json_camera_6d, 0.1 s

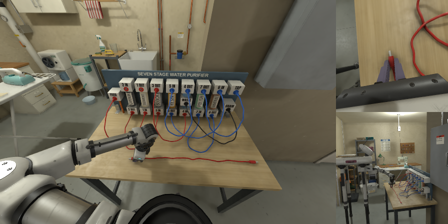R -176 247 604, -42 70 57, -5 -65 76, 14. Base. Camera 595, 0 -76 -65
{"arm": {"position": [-0.176, 0.247, 0.604], "rotation": [-0.904, -0.293, -0.311, -0.052, -0.648, 0.760], "gripper": 0.014}, "base": [0.000, 0.000, 0.000]}

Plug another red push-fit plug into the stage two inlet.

{"arm": {"position": [-0.177, 0.248, 0.605], "rotation": [-0.905, -0.290, -0.310, -0.052, -0.649, 0.759], "gripper": 0.000}, "base": [0.000, 0.000, 0.000]}
